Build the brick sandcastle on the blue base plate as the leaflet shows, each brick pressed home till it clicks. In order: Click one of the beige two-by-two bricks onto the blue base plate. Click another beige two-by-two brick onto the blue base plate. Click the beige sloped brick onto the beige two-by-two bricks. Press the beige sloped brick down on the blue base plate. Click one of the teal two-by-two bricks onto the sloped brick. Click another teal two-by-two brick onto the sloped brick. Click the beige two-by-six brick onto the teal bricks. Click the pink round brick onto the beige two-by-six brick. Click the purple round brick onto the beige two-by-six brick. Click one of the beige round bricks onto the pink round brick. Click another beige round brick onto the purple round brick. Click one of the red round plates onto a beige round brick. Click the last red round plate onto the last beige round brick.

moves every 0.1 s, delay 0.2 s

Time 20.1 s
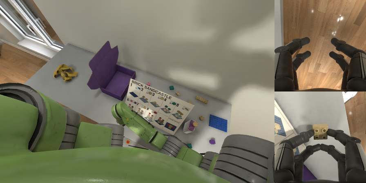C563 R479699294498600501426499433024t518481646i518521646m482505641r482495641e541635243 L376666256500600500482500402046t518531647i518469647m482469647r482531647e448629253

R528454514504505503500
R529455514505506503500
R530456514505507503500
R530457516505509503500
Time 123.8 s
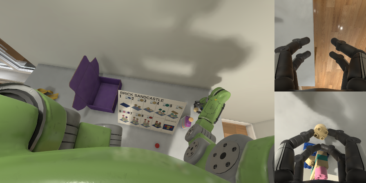C563 R621706316499600500479499598024t519481646i518522647m482505641r482496641e572636259 L375666256500600500482500402046t518531647i518469647m482469647r482531647e447631253

R532462506499491500500
R536470507500492499500
R535483507501494499500
R530497505501497498500
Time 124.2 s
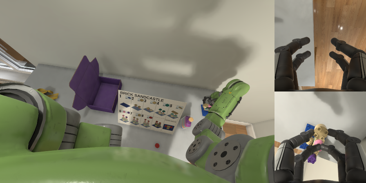C563 R633690319497600500467499594024t519481646i518522647m482505641r482496641e581629266 L375666256500600500482500402046t518531647i518469647m482469647r482531647e447631253

R517507503
R506510501
R501507499
hold
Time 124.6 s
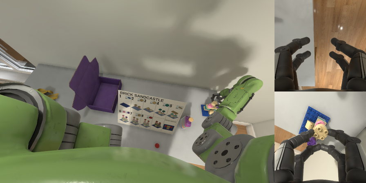C563 R643689321499600500463499593024t519481646i518522647m482505641r482496641e587626269 L375666256500600500482500402046t518531647i518469647m482469647r482531647e447631253

hold
hold
R499504499500499500500
R499508499
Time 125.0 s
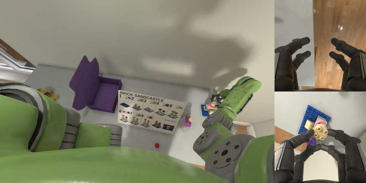C563 R644691321499600501463499593024t519481646i518522647m482505641r482496641e587626269 L375666256500600500482500402046t518531647i518469647m482469647r482531647e447631253

R499508499
R500505499
R499504499
R499505499
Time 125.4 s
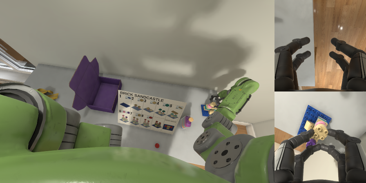C563 R643694321499600500462499593024t519481646i518522647m482505641r482496641e587626269 L375666256500600500482500402046t518531647i518469647m482469647r482531647e447631253

R499507499
R499510498
R498513498
R498515498
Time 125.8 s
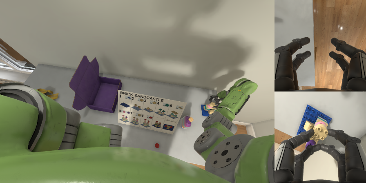C563 R644695321499600501462499592024t519482646i518522646m482505641r482496641e588626269 L375666256500600500482500402046t518531647i518469647m482469647r482531647e447631253

hold
hold
hold
R499506498t500526488i500462482m500477486r500523486
